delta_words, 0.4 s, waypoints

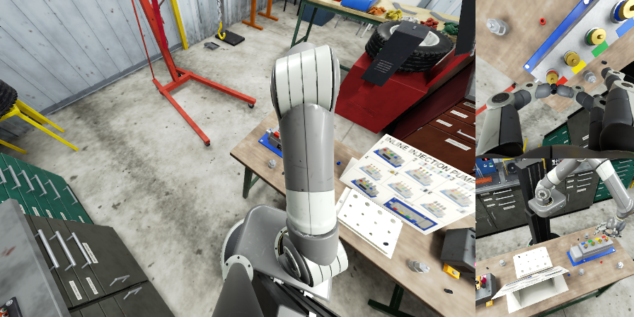R 241 632 564, 0 100 -5, 3 -5 -100, 8, tips 0 -18 158, 30 95 177, 0 13 160, -30 94 176. Base. Camera 819, 0 87 49, 100 0 0

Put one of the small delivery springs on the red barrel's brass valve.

R down 5 tipaway 0 close 8t500506497i500500500m500489494r500500500 B500500500
